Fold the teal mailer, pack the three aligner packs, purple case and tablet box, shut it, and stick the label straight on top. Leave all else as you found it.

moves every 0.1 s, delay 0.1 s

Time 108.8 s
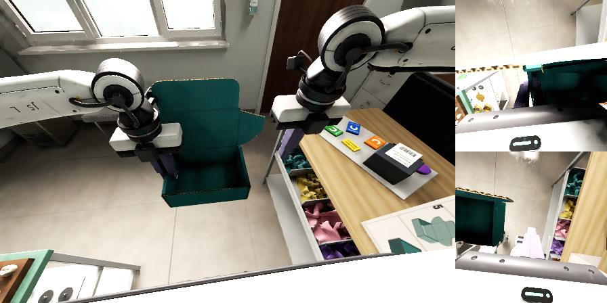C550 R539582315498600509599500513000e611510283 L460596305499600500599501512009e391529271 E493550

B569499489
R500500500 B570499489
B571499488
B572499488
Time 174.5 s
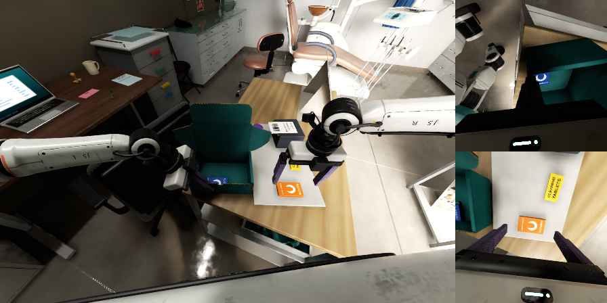C550 R557616312500600500600500496128e621524280 L486624309550587501503497600003e389545274 E493550

hold
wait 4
R500500500500500500478 L500501500500500500523
hold
hold
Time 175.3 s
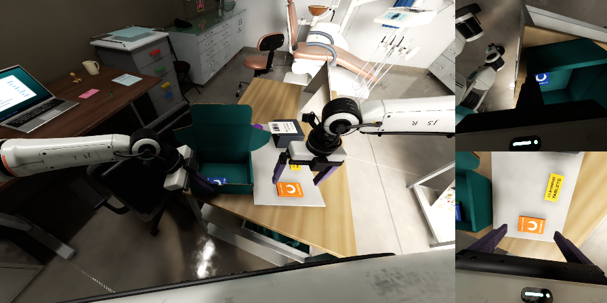C550 R557616312500600500600500497128e621524280 L486624310549587501502497600004e390545274 E493550

hold
hold
hold
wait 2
R500508500 L497494500
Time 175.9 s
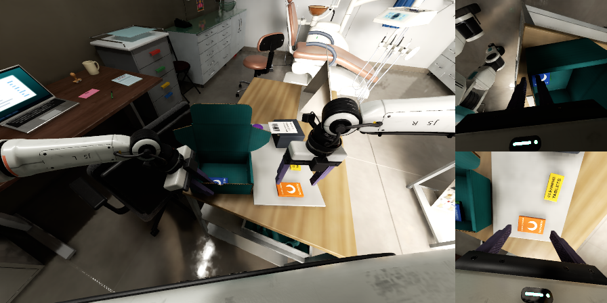C550 R557616312500600500600500497106e621524280 L486624309549587501502497600026e390545274 E493550

R499521500 L491484500
R499528500500500499500 L487477500
R499528500e495516508 L486476500
R500522500e498516504 L484476500503504500500
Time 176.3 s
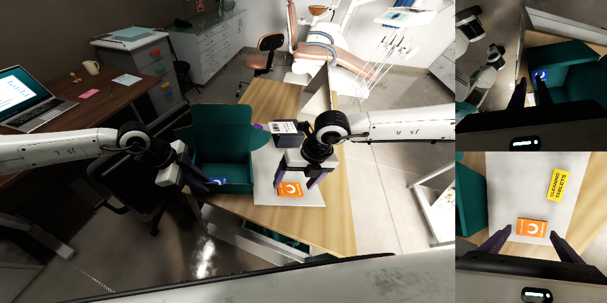C550 R557625312501600499600499497106e619527283 L482617309549587502502497600026e387542271 E493550

R500515500 L479475500507511502500
R500509501 L476476501512517504500e487484486
L475480502516522505500
L475485502517525507500
